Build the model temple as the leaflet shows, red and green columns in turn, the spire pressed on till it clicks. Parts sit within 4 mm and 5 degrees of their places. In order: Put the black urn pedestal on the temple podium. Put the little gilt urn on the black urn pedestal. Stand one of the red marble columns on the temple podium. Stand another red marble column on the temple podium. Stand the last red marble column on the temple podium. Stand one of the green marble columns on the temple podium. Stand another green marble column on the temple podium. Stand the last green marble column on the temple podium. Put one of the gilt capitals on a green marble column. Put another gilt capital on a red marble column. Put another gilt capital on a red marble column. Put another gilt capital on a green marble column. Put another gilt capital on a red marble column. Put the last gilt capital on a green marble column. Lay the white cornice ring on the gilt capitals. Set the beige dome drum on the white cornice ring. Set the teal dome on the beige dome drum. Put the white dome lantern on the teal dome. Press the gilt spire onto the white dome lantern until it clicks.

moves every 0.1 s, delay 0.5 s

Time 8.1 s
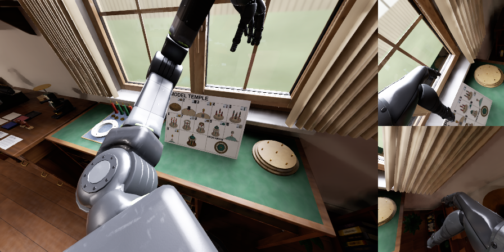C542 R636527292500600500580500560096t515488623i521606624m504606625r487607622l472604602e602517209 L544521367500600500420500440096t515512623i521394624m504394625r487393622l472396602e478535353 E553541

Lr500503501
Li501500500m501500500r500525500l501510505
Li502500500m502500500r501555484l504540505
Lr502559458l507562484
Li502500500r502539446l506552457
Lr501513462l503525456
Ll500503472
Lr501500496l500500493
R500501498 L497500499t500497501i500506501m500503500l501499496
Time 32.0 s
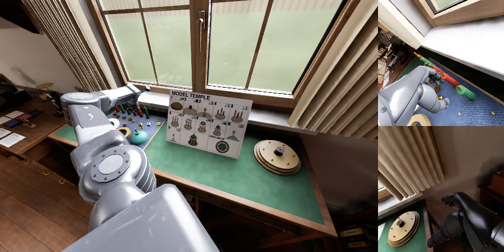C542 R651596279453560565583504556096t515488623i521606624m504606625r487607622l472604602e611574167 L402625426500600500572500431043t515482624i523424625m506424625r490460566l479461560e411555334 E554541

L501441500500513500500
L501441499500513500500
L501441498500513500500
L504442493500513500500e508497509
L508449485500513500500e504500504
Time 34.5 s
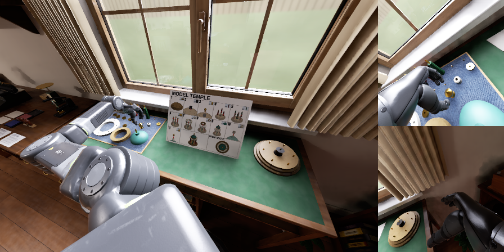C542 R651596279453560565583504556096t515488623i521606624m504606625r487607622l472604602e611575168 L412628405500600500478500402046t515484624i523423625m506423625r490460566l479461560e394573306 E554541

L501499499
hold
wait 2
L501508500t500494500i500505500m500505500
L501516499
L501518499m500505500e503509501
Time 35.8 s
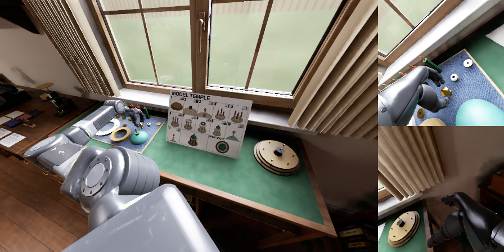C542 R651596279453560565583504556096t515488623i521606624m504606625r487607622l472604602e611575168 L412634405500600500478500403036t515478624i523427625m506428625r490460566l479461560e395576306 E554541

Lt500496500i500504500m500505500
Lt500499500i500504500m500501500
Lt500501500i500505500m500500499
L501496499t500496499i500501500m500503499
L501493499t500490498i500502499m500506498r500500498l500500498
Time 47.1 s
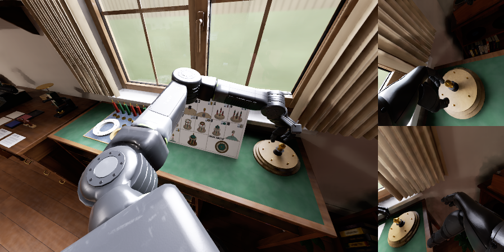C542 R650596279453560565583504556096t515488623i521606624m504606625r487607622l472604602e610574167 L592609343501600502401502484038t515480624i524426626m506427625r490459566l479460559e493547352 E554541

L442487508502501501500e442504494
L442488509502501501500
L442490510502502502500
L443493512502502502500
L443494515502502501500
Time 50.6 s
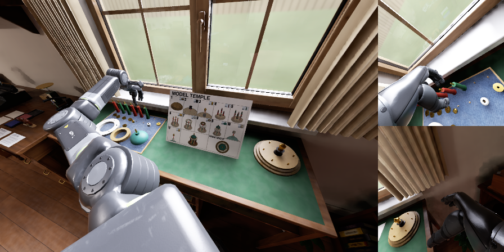C542 R651596279453560565583504556096t515488623i521606624m504606625r487607622l472604602e611575168 L411604427485599501486499401039t515480624i524426626m506426625r490459566l479461560e403564324 E554541

L501500499501500500500
hold
hold
hold
hold
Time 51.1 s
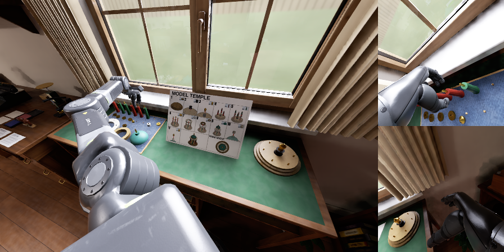C542 R651596279453560565583504556096t515488623i521606624m504606625r487607622l472604602e611575167 L403616436484599501491499400039t515480624i524426626m506426625r490459566l479461560e412560334 E554541

hold
L502498499
hold
hold
hold
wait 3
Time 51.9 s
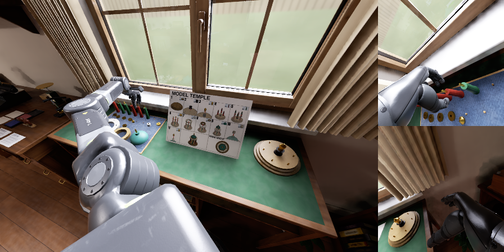C542 R651596279453560565583504556096t515488623i521606624m504606625r487607622l472604602e611575167 L404616436484599501491500400039t515480624i524426626m506426625r490459566l479461560e411560334 E554541

L501507498t500495500i500506500m500505500e500504498
L501516497e501506501
L501518498t500495500i500506500m500505500
L501513499t500495500i500506500m500505500
L501508499t500496500i500506500m500505500
Lt500496500i500506500m500505500
L501498499t500495500i500506500m500505500
Li500506500m500505500
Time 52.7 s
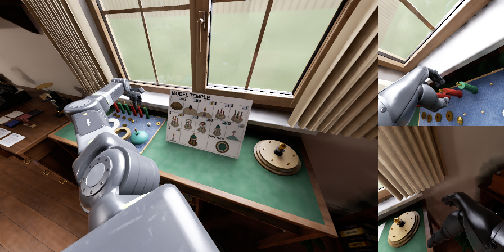C542 R651596279453560565583504556096t515488623i521606624m504606625r487607622l472604602e611575167 L404619435484599501491500400032t515477624i524431626m506430625r490459566l479461560e411561334 E554541

Lt500495500i500506500m500505500
Lt499500500i500501500m500505500
Lt500496499i499503499m500502499
Lt501489497i499506498m500504498r500500498l500499498
Lt502485495i499507497m500504497r500500497l501500497
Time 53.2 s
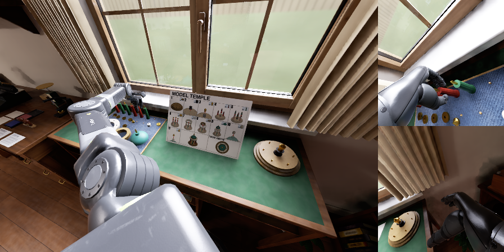C542 R651596279453560565583504556096t515488623i521606624m504606625r487607622l472604602e611575168 L404624436484599501491500400018t515471625i524439626m506437625r490459566l479461560e412562334 E554541

L500498499t501486496l501499497
L500495499i498507497m500506497r500500497l501499497
L501492499i498508498r500500497
L501488499l500500498
L501486498r500500497l500500498
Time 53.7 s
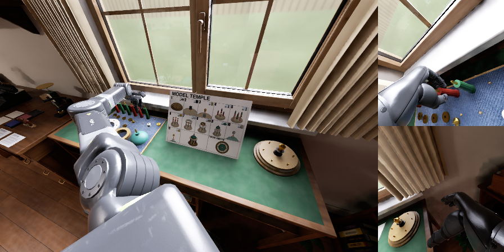C542 R651596279453560565583504556096t515488623i521606624m504606625r487607622l472604602e611575168 L404624436484599501491500400013t515469625i524442626m506441626r490459566l478461560e412562335 E554541

L501485498t502486496m499507497l500500498
L500487499t502484495i498508497m499508497r500499497l500499498
L500492499t502483494i498509496m499509496r500499497l500499498
Lt502482494i498510496l500499498
L501498499r500499498
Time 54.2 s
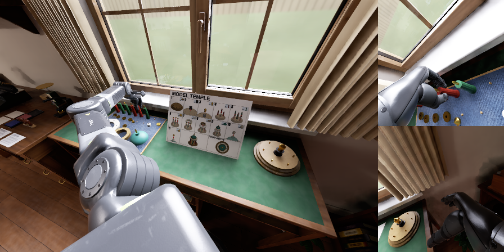C542 R651596279453560565583504556096t515488623i521606624m504606625r487607622l472604602e611575167 L404622436484599501491500400011t515468624i524443626m507440625r490459561l479460555e412562334 E554541

Ll500499499
hold
L502494495
L503486486
L509479475500501500500
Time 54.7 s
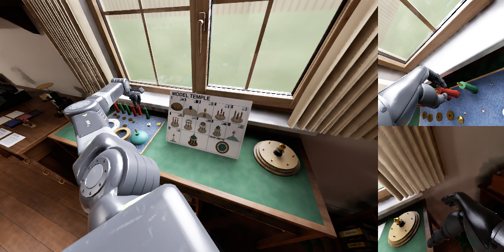C542 R651596279453560565583504556096t515488623i521606624m504606625r487607622l472604602e611575168 L404617435484599501491500400010t515467624i524443626m506441625r490459557l478459552e411562333 E554541

L518476464500504500500
L528477457500509500500
L534480455499514500500e479512465
L538483456499518499500
L539486457499520499500
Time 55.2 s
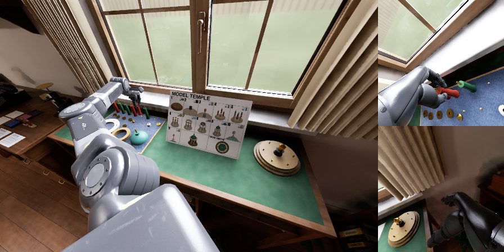C542 R651596279453560565583504556096t515488623i521606624m504606625r487607622l472604602e611575167 L405614432484599501490500400010t515467624i525444626m506441625r490458556l478458551e409562331 E554541

L540486457499521499500
L541487456499521499500e491506478
L542487457499521499500e494506483
L543488459499520499500e496506487
L545489461499520499500e498502493
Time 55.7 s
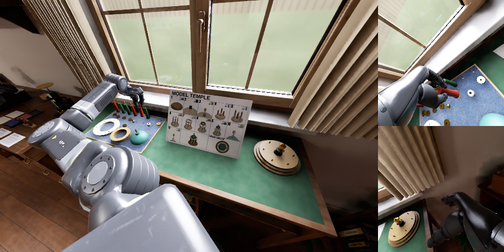C542 R651596279453560565583504556096t515488623i521606624m504606625r487607622l472604602e611575168 L420604412485599505470501405010t515467624i525444626m506441625r490458556l478458551e397567314 E554541

L547491463498520499500e499502497
L549492465499521499500e501501502
L550492468499521499500e503500508
L552494470499521499500e505498514
L553495472499520499500e507495519
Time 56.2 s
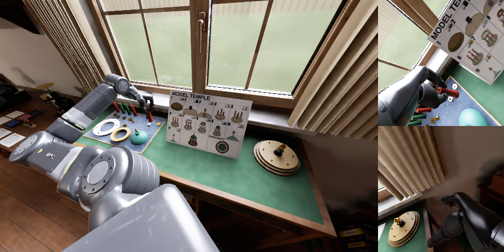C542 R651596279453560565583504556096t515488623i521606624m504606625r487607622l472604602e611575168 L440598391488599510439500421010t515467624i525444626m506441625r490458556l478458551e393570304 E554541

L554497474499520499500e510493524
L555498476499520500500e514493530
L556498478500520499500
L555499480500520499500
L555500481499518499500
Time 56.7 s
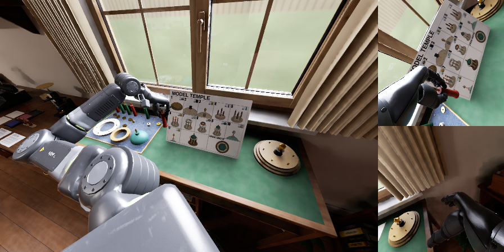C542 R650596279453560565583504556096t515488623i521606624m504606625r487607622l472604602e611575168 L465594374492599513415500447010t515467624i525444626m506441625r490458556l478458551e393569306 E554541

L556500481499515499500
L555499481500510499500
L556499481
L556499481500500499500
L555500481
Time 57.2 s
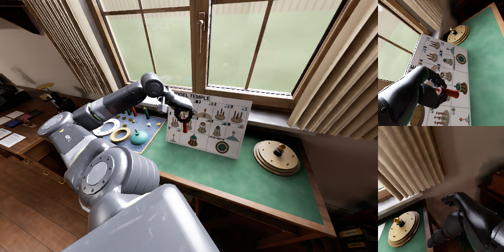C542 R651596279453560565583504556096t515488623i521606624m504606625r487607622l472604602e611575168 L492595363497599514402500480010t515467624i525444626m506441625r490458556l478458551e400565320 E554541

L555500481500498499500
L555501482
Re501500500 L555501482500498500500e558482524
L556502482e561483521
L555502482500499499500e562484514
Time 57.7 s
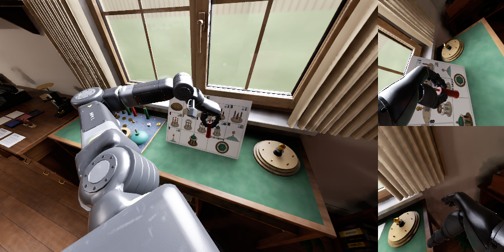C542 R651596279453560565583504556096t515488623i521606624m504606625r487607622l472604602e611575168 L521595354499599513400501491010t515467624i525444626m506441625r490458556l478458551e417555340 E554541

L555503482500499499500
L554504483500498499500
L555505484
L555506484500499499500
L555507484500499499500
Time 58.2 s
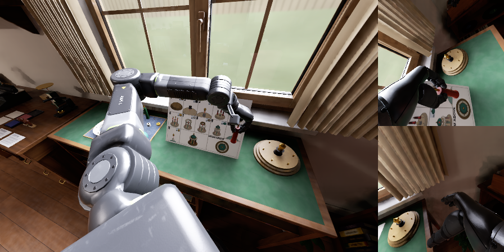C542 R650596279453560565583504556096t515488623i521606624m504606625r487607622l472604602e610574167 L549596345499599513401500488010t515467624i525444626m506441625r490458556l478458551e446545353 E554541

L554507485500498499500e556500488
L554508485e555501484
L554508487e554503480
L555510490501499499500
L552512498
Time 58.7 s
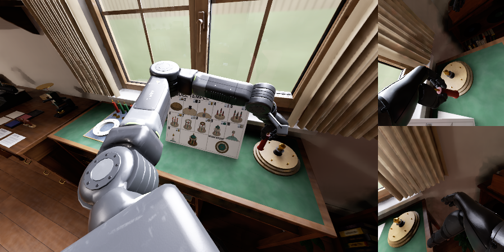C542 R650596279453560565583504556096t515488623i521606624m504606625r487607622l472604602e610574167 L577599336499599512401500486010t515467624i525444626m506441625r490458556l478458551e477542355 E554541

L547516508500499499500t503482494i497510496r500499499
L536517516
L521515520
L509509518
hold
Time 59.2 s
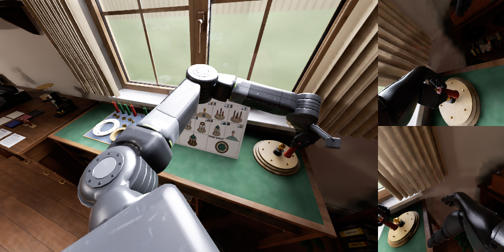C542 R650596279453560565583504556096t515488623i521606624m504606625r487607622l472604602e610574167 L606605329499599512401501484010t515467624i525444626m506441625r490458556l478458551e505544346 E554541

hold
hold
hold
hold
hold
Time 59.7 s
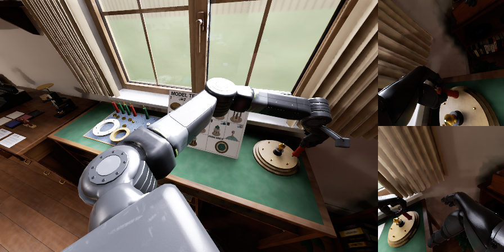C542 R650596279453560565583504556096t515488623i521606624m504606625r487607622l472604602e610574167 L619612336499599512401501483010t516467624i524443626m506441625r490457556l478458551e518551338 E554541

L498499501
L497499501
L497499501
hold
hold
hold
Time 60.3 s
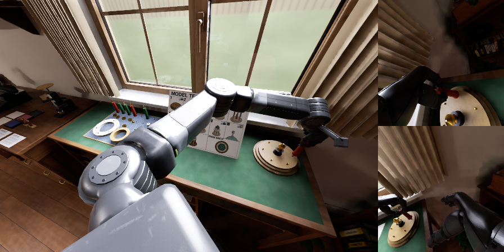C542 R650596279453560565583504556096t515488623i521606624m504606625r487607622l472604602e610574167 L619612336499599512401501483010t516467624i524443626m506441625r490457556l478458551e518552338 E554541

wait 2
L499500501499500500500
L499502501
L499506500
L499508500
L498510500
L498509500t501482494
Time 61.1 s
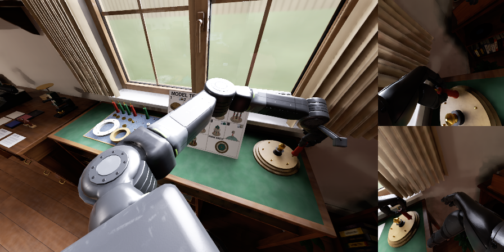C542 R650596279453560565583504556096t515488623i521606624m504606625r487607622l472604602e610574167 L619612337499599512401501483010t516467624i524443626m506441625r490457556l478458551e518552339 E554541

L498505500
hold
hold
hold
hold
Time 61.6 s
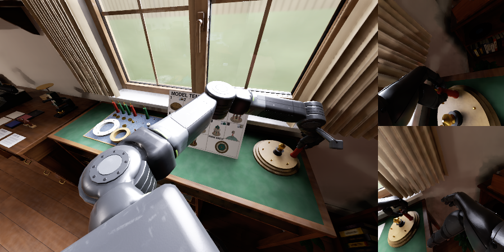C542 R650596279453560565583504556096t515488623i521606624m504606625r487607622l472604602e610574167 L619616337499599511401501483010t516467624i524443626m506441625r490457556l478458551e518554338 E554541

hold
Lt501491497i499505498m500504498
Lt500501500i500501500m500501500
Li500499500m500499500
Lt500501500i500498500m500498500
Lt500501500i500497500m500497500
L499497500t500502500i500497500m500497500
L499488500t500507500i500489500m500492500r500502504l501502502e502491499
L499478500t500506500i500491500m500494500l500501503
L498474500t500503500r500502507l501502506
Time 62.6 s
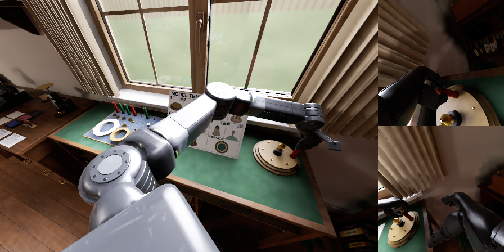C542 R650596279453560565583504556096t515488623i521606624m504606625r487607622l472604602e610574167 L619617337499599511401501483014t515470624i524442626m506440625r490457556l478458551e518555338 E554541

L498477500l500500504
L498486500m500499500r500501504l500500502
Ll500500502
Lr500500502
L499499500r500500502
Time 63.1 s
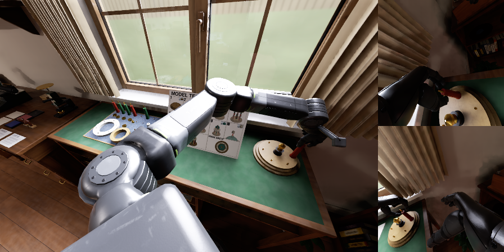C542 R650596279453560565583504556096t515488623i521606624m504606625r487607622l472604602e610574167 L619612337499599512401501483029t515476624i524432626m506432625r490459559l478459553e518552338 E554541

Ll500500501
hold
L498497500t500502500i500498500m500498500
L497486500t500505500i500495500m500495500l501501501
L494473501
L483461504
L470459506e474476515
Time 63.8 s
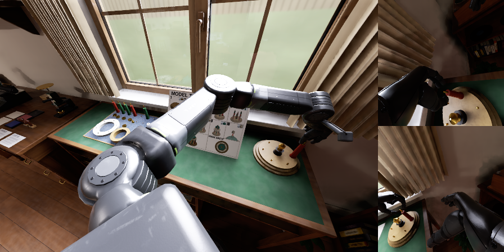C542 R650596279453560565583504556096t515488623i521606624m504606625r487607622l472604602e610574167 L619607337499599511401501483029t515475624i524431626m506431625r490460566l478460558e518549339 E554541

L455467509500499500500
L445480511500499499500
L440492513500499499500
L439497513501499499500
L439500513501498499500e442501517
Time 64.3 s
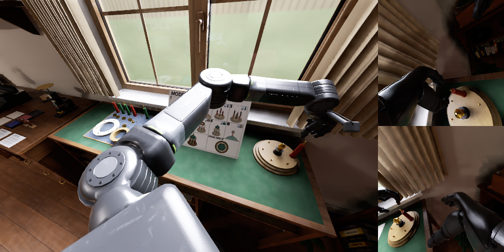C542 R650596279453560565583504556096t515488623i521606624m504606625r487607622l472604602e609574167 L615596338499599512401501483039t515480624i524426626m506426625r490460566l479461559e515545341 E554541

L439500513e440501511
L440500513500499499500
L439500514501499499500
L440501514501499499500
L441501515501498499500
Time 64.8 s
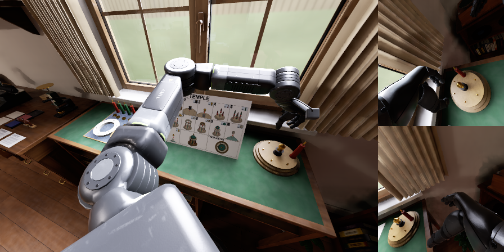C542 R650596279453560565583504556096t515488623i521606624m504606625r487607622l472604602e610574167 L588589343501599513402504482039t515480624i524426626m506426625r490460566l479461559e490540352 E554541

L441501515
L440501516501499499500
L441502516501499499500
L441502517501498499500
L442501517
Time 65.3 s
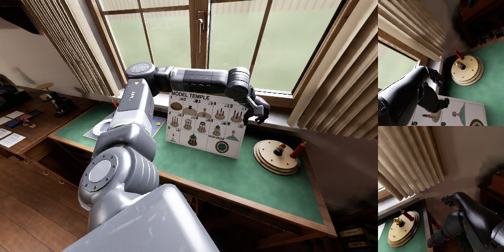C542 R650596279453560565583504556096t515488623i521606624m504606625r487607622l472604602e610574167 L558589350504599515402507479039t515480624i524426626m506426625r490460566l479461559e458542356 E554541

L442502517500499499500
L443502517501499499500e455521461
L443502518501497499500e460521461
L444501518501492499500e465521460
L445502517500486500500e471516462
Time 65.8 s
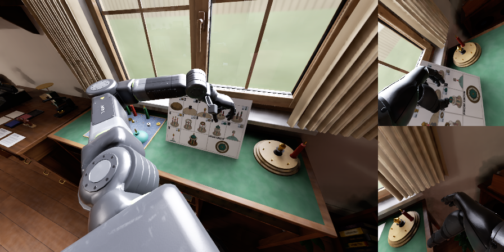C542 R650596279453560565583504556096t515488623i521606624m504606625r487607622l472604602e611574167 L529590359506598517403510477039t515480624i524426626m506426625r490460566l479461559e427551346 E554541

L446501517500482500500e477515464
L446502518500480501500e480511466
L446502519500479501500e483509468
L447503520500479501500e487508472
L449502522500479501500e490506477
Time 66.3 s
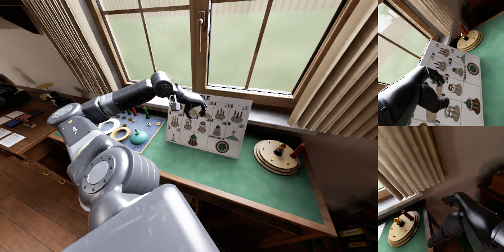C542 R650596279453560565583504556096t515488623i521606624m504606625r487607622l472604602e611574168 L500591369507598519406513469039t515480624i524426626m506426625r490460566l479461559e405562327 E554541

L450502524500479500500e492505480
L450504526500479500500e495504485
L450504528500479501500e497502491
L452505529500479501500e499499497
L454505531500479501500e500499501
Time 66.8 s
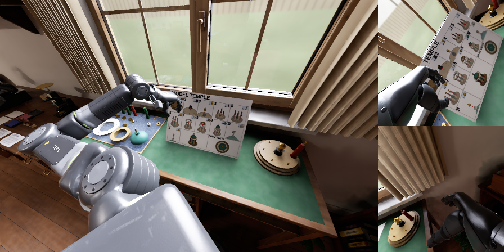C542 R650596279453560565583504556096t515488623i521606624m504606625r487607622l472604602e611574168 L472593379500598520422513438039t515480624i524426626m506426625r490460566l479461559e395568310 E554541

L456504533501479500500e501498504
L456506535501479501500e503498509
L457506536500479501500e506497516
L458506538500479501500e508496520
L460505538501480501500e509495521
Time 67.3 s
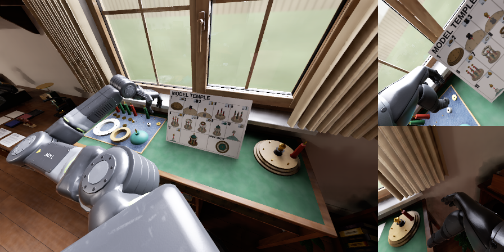C542 R651596279453560565583504556096t515488623i521606624m504606625r487607622l472604602e611574168 L447595393493598518450512414039t515480624i524426626m506426625r490460566l479461559e392569303 E554541

L460505538501480501500e511493524
L459505539501479500500e514493527
L460506539501479500500
L461507539501479501500
L461511538500480501500
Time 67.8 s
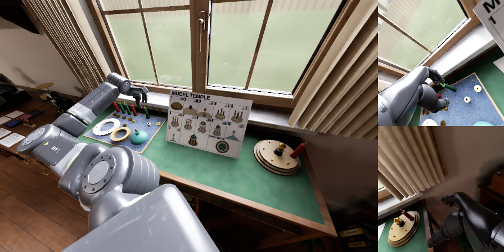C542 R650595279453560565583504556096t515488623i521606624m504606625r487607622l472604602e611574168 L423599411487598513484511402039t515480624i524426626m506426625r490460566l479461559e394568309 E554541

L464518535500487501500
L469525530501494501500
L480526519
L490521510502499501500
L498512503
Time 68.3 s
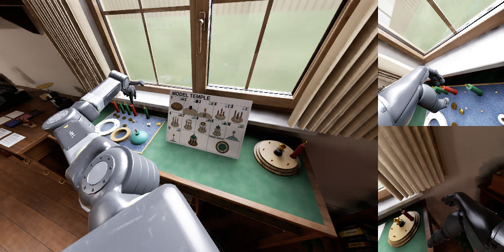C542 R651596279453560565583504556096t515488623i521606624m504606625r487607622l472604602e611574168 L402603430483598508521511403039t515480624i524426626m506426625r490460566l479461559e402564323 E554541

hold
hold
hold
hold
hold
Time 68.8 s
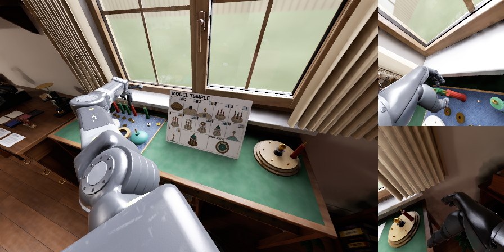C542 R651596279453560565583504556096t515488623i521606624m504606625r487607622l472604602e611574167 L390616441482598506530511405039t515480624i524426626m506426625r490460566l479461559e415558337 E554541

L503498498
hold
hold
L500498498
hold
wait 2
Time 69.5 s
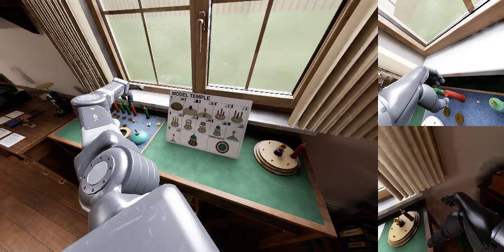C542 R651596279453560565583504556096t515488623i521606624m504606625r487607622l472604602e611574167 L391616441482598507529512405039t515480624i524426626m506426625r490460566l479461559e415558337 E554541

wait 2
L501507498t500494500i500506500m500505500
L501516498
L501518498t500494500i499507500m500505500
L501514499t500495500i499507500m500505500
L500507499t500496500i500507500m500505500
Lt500496500i500507500m500505500
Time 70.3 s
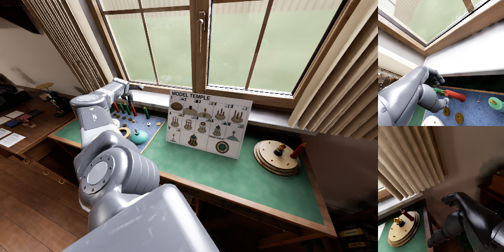C542 R651596279453560565583504556096t515488623i521606624m504606625r487607622l472604602e611574167 L391616441482598507529512405039t515480624i524426626m506426625r490460566l479461559e415558337 E554541

Lt500496500i500507500m500505500
Lt500496500i500507500m500505500
Lt500500499m500505500
Li500502499m500505500
Lm500505500
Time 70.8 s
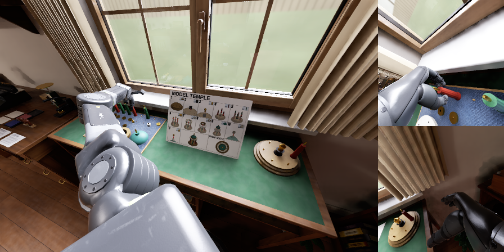C542 R651596279453560565583504556096t515488623i521606624m504606625r487607622l472604602e611574167 L391624440482598507529512405022t515472624i524437626m506434625r490460566l479461559e417558339 E554541

Lt500499500m500505500
Lt500496500i499504499m500501499
Lt501489498i499507498m500503498r500499498l500500498
L501496498t501486497i498508498m500504497r500500497
L501492499t501487496l501500497
